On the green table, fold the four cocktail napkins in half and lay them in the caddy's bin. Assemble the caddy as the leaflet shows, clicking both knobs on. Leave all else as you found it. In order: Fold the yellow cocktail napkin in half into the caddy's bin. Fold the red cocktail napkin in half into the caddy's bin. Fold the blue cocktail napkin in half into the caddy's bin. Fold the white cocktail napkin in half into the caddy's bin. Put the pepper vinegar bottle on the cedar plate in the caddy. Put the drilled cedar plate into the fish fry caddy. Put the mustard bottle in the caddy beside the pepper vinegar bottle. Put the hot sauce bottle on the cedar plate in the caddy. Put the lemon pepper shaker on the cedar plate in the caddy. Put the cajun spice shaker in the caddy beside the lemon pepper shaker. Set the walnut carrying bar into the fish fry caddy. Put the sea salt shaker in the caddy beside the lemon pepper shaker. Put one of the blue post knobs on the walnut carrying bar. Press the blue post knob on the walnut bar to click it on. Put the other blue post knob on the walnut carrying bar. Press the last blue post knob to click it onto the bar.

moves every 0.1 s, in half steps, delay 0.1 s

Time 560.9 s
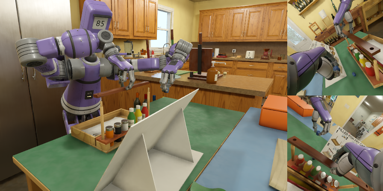C515 R482545453500600500580500440018t515529625i524562625m506562625r489543556e394508437 L528549462492599493555510583013t516467624i524439625m507438625r489457556e537528552

R511506511
hold
R500500500
hold
hold
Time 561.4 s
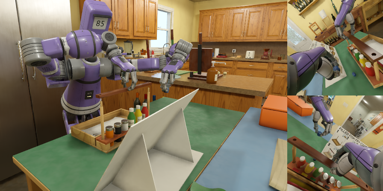C515 R484545455500600500579500439018t515529625i524562625m506562625r489543556e396508437 L528549462492599493555510583013t516467624i524439625m507438625r489457556e537528552

hold
R500500500
Lt501477491i499510497m498513494
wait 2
R501502501
R503506500
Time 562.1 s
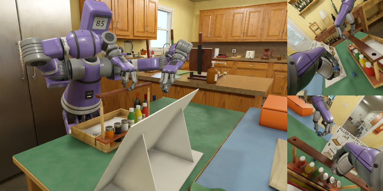C515 R484546455500600500579500439018t515529625i524562625m506562625r489543556e396508437 L528549462492599493555510583012t516466624i525438625m505439624r489457556e537528552

R503508500
R503510500
R500508500 Li497511496m501511495
R500508500
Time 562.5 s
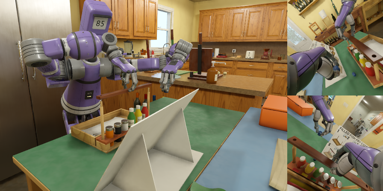C515 R485547455500600500579500439018t515529625i524562625m506562625r489543556e397509437 L528549462492599493555510583012t516466624i525438625m505439624r489457556e537528552

R500506500
R500508500
R500506500
R500506500
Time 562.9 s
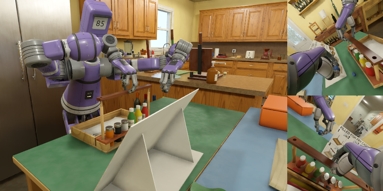C515 R484549455500600500579500439018t515529625i524562625m506562625r489543556e397510437 L528549462492599493555510583012t516466624i525438625m506439624r489457556e537528552

R500506500
R499508501
R500508500
R500506500t502526491m499488495
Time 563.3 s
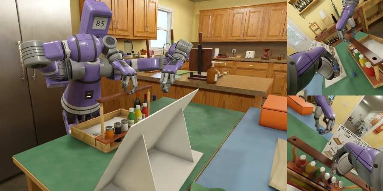C515 R484550455500600500579500439018t515529625i524562625m506562625r489543556e397511437 L528549462492599493555510583012t516466624i525438625m506439624r489457556e537528552

R500504500
hold
hold
hold
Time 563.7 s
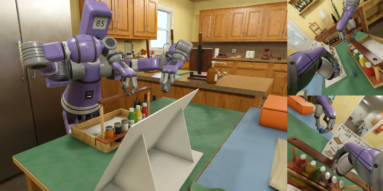C515 R484551455500600500579500439018t514529625i524562625m506562625r489543556e397511436 L528549462492599493555510583012t516466624i525438625m506439625r489457556e537528552

R500500500 Lt500478492
R500504500
R500508500
R500510500
R500508500e497498500
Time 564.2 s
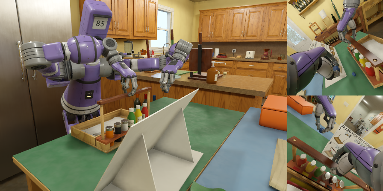C515 R484552455500600500579500439018t514529625i524562625m506562625r489543556e397512436 L528549462492599493555510583013t515467624i524439625m506439625r489457556e537528552

R500508500
R500508500
R500508500
R500506500
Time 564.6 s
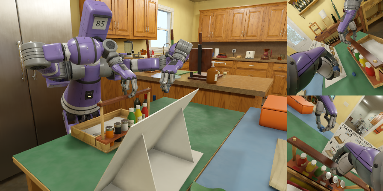C515 R484554455500600500579500439018t514529625i524562625m506562625r489543556e397512436 L528549462492599493555510583013t515467624i524439625m506439625r489457556e537528552

R500504500
R500504500
R500506500
R500506500
